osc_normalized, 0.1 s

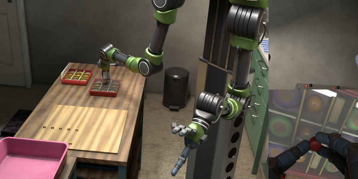R 123 -709 55, 1 3 -100, 32 95 3, 6, tips 0 -12 144, 12 12 146, -12 11 146. L 531 382 363, 94 34 0, 1 0 -100, 126, tips 0 75 145, 12 -74 147, -12 -74 147. Base. Camera 1175 1027 1023, -53 -72 -45, -81 58 3

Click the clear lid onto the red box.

[0.000, 0.000, 0.000, 0.000, 0.000, 0.000, 1.00, 0.000, -0.040, 0.023, 0.000, 0.031, 0.015, 0.000, 0.039, 0.019, 0.000, 0.000, 0.000, 0.000, 0.000, 0.000, -1.00, 0.000, 0.000, 0.000, 0.000, 0.000, 0.000, 0.000, 0.000, 0.000, 0.000, 0.000, 0.000]
